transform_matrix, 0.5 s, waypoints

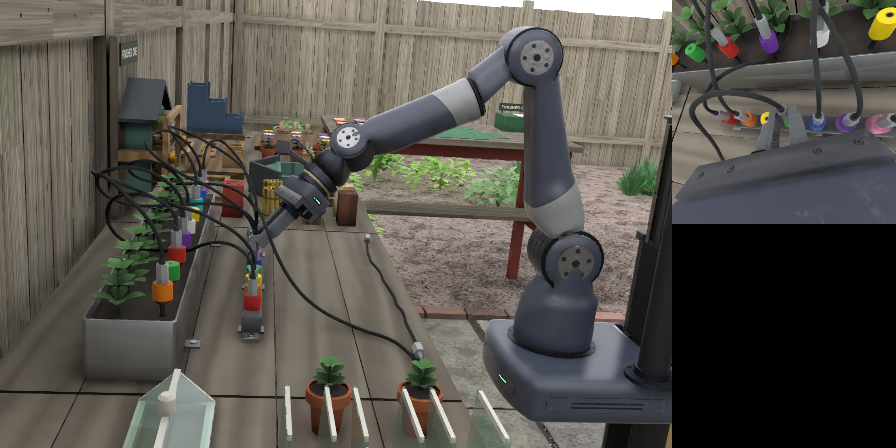R 615 31 108, 68 23 -70, 29 -95 -3, 15. Base. Camera 626 1259 472, -11 -96 -26, -99 9 7
matrix: 0.674 0.295 0.677 0.615 0.182 -0.955 0.234 0.031 0.716 -0.035 -0.698 0.108; gripper: 0.015
base: 0.000 0.000 0.000

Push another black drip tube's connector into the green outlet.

matrix: 0.691 0.287 0.664 0.614 0.186 -0.958 0.220 0.027 0.699 -0.028 -0.715 0.099; gripper: 0.000
